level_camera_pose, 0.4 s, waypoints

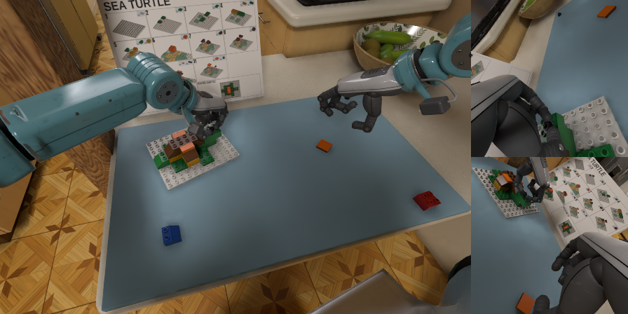R 225 334 353, 0 100 0, -76 0 65, 26, tips 16 19 106, 16 76 108, 6 44 74. L -58 405 394, -3 100 3, -62 0 -78, 4, tips 18 -33 107, 18 -59 108, 7 -44 63. Base. Head -24 52. Camera 470, 0 79 61, 100 0 0
R556584338500600500424500565026t500500500i500500500m500500500 L486601349497600503438500422004t500500500i500500500m500500500 B500500500 E500500

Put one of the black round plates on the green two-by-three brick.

L486603349497600503438500422000t500496498i501504498
